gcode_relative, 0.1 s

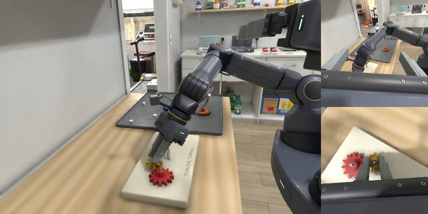R 542 129 66, 46 33 -82, 57 -82 0, 20. L 290 243 391, 38 -92 -13, -92 -35 -20, 110. Camera 389 637 424, 23 -90 -36, -97 -23 -4

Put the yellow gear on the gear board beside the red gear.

T1 G91 G1 X0.0 Y0.0 Z-3.3 A0.0 B0.0 C0.0 S0.0
